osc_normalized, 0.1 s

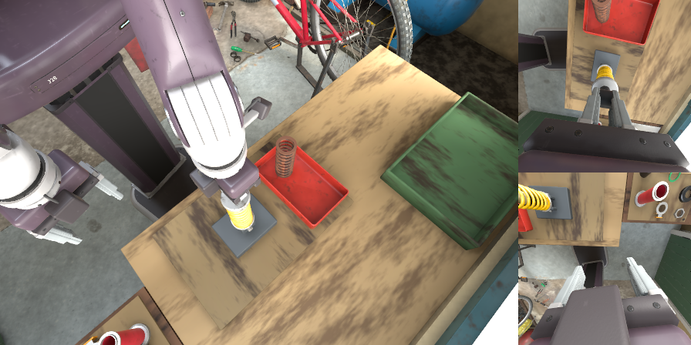R 316 -218 288, -1 0 -100, 1 -100 0, 79. L 469 -53 268, 0 1 -100, 98 -19 0, 20. Base. Camera 620 -158 721, -27 31 -91, 81 59 -4

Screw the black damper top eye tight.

[0.000, 0.000, 0.000, 0.000, 0.000, 0.000, -0.67, -0.001, 0.006, -0.001, -0.001, 0.002, -0.011, -0.21, 0.000, 0.000, 0.000]
